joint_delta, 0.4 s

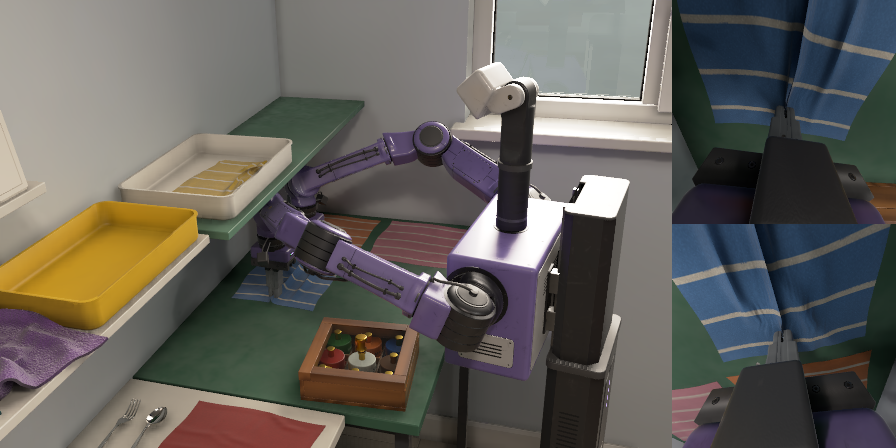R joints 120 17 42 67 -24 -83 -40, 620 -165 798, 2 0 -100, 100 9 2, 2. L joints 110 4 60 58 -30 -93 -11, 601 22 798, 1 0 -100, -100 -10 -1, 2. Torso joints 560. Base. Camera -283 1418 1709, 42 -81 -41, -90 -44 -3

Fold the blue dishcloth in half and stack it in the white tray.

R590552483645418606525498 L579540486642431583553498 B500500500
